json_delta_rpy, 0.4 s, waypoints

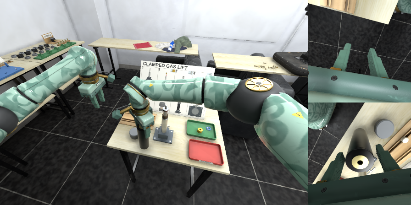R 457 115 916, 0 0 -100, 69 72 0, 66. L 535 337 969, -1 2 -100, -100 5 1, 37. Base. Head 9 43. Camera 155 14 1362, 73 12 -68, 16 -99 0

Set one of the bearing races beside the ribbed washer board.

{"right": {"position": {"x": 0.3, "y": -0.5, "z": 16.5}, "rotation": {"roll": 0.0, "pitch": -0.1, "yaw": 0.0}}, "left": {"position": {"x": -0.1, "y": -4.0, "z": 1.1}}, "base": {"forward": 0.1, "left": 0.0, "turn_left": 0.0}}
